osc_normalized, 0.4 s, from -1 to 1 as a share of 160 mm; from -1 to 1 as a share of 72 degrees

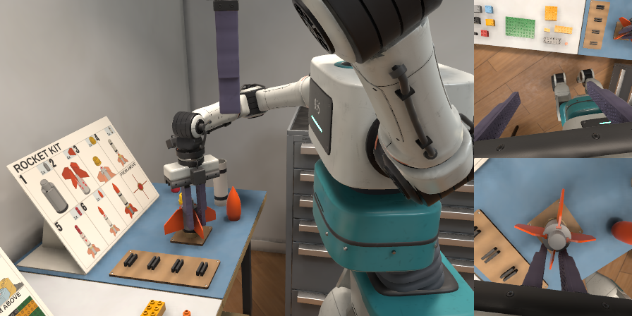R 408 -212 59, 0 0 -100, -86 -50 1, 22. L 301 168 472, 0 0 -100, 0 -100 0, 128. Base. Camera 292 736 590, 0 -93 -35, -100 1 -3

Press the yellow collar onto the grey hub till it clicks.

[0.001, -0.006, 0.324, 0.001, -0.003, 0.021, 0.03, 0.000, 0.000, 0.000, 0.000, 0.000, 0.000, -1.00, 0.000, 0.000, 0.000]
